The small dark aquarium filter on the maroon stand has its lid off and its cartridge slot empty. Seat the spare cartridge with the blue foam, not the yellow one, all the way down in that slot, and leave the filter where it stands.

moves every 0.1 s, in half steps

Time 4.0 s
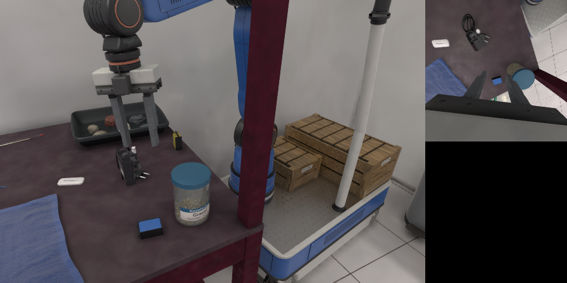C529 R462589406512599496599488495056

R494528442497414474500
R495530445493414473500
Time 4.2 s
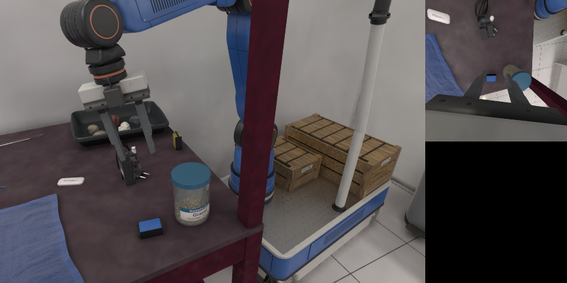C529 R461592400522598500595479525056

R496532447490416470500
R496534449484416468500
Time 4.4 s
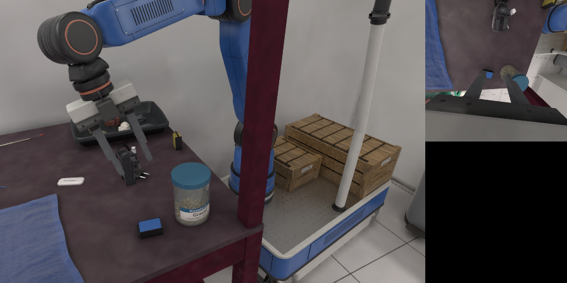C529 R460596395532595504580471552056

R495536451480418467500
R495538453476420466500
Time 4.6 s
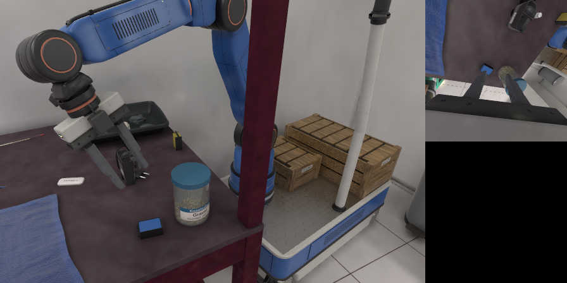C529 R460600390541591508558467574056

R495542457473422463500
R496544462470424460500
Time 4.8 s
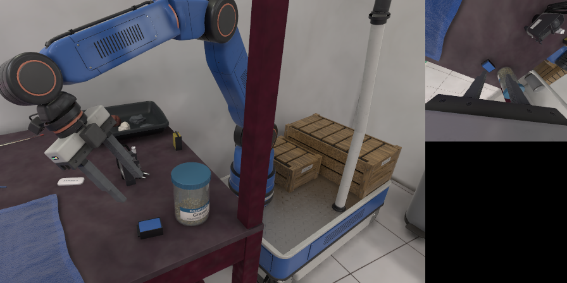C529 R459604385550586512532470590056

R497550466466428459500
R500554471462430458500
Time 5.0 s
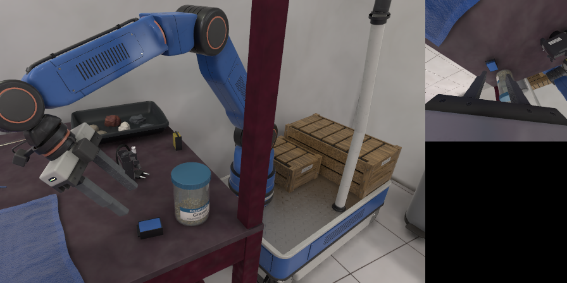C529 R458608383556581514511475596056

R501552482461436460500
R503540490469452468500
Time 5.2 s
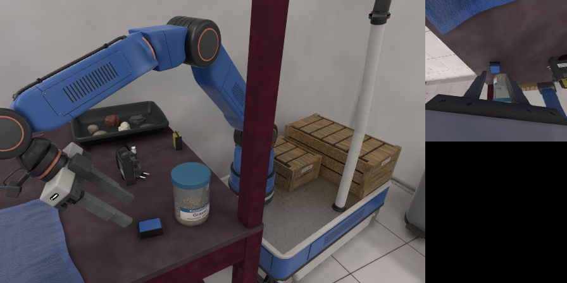C529 R458614380564575518485489598056

R503522497481472480500
R504506501490488491500
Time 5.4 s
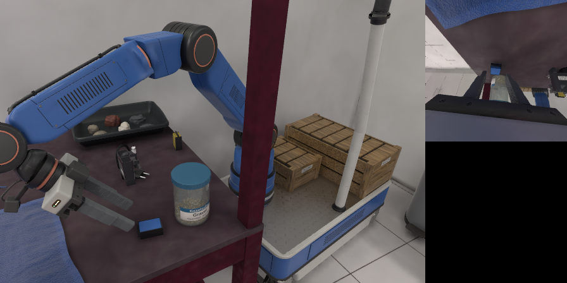C529 R459617380568571520473499596056

R502500501
hold
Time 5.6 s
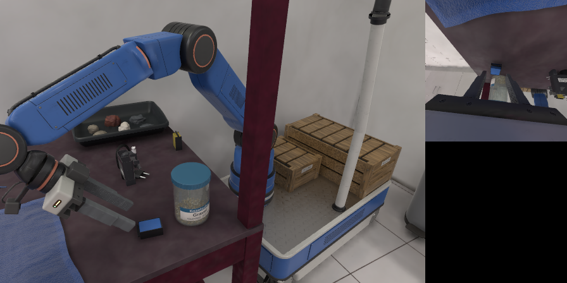C529 R459618380568571519472500596056

hold
R503498503500500500492
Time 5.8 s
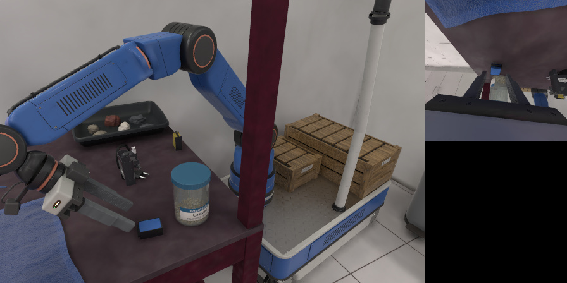C529 R459618380568571519472500596056

R510508503
R516520502
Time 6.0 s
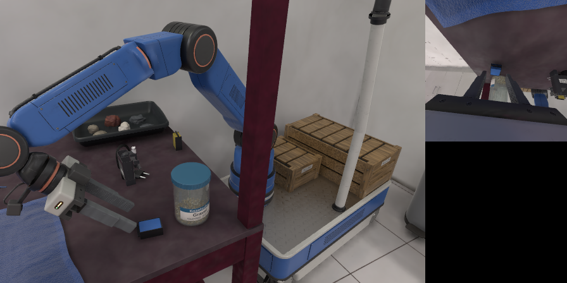C529 R460619380568570520472500596051

R522530504
R524534505500498500500
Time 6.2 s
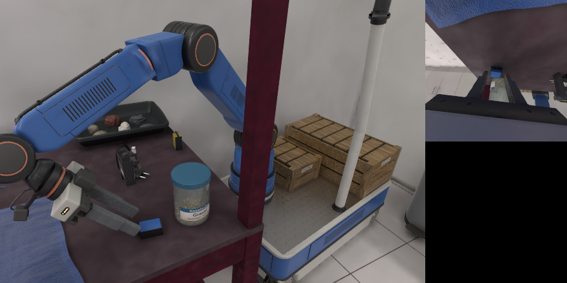C529 R461622380568570520472500596048

R524530505
R520526504
